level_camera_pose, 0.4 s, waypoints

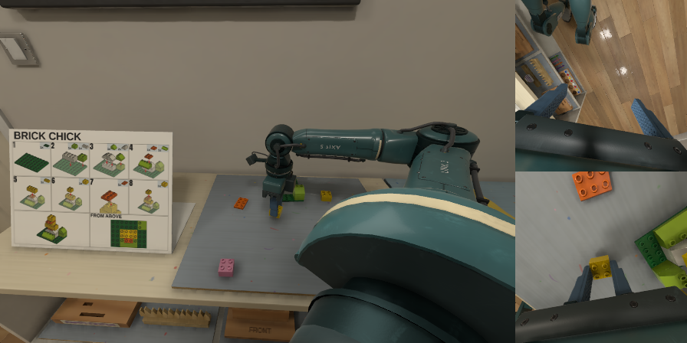R 53 396 433, 0 100 -1, 38 1 93, 31. L -392 168 -153, 0 100 0, -66 0 -75, 110. Base. Head -49 32. Camera 444, 0 53 85, 100 0 0
R513599358500600499538501593031 L402542212500600500434500425110 B500500500 E500500

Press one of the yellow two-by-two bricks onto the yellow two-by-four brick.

R523572386499600500502500600000
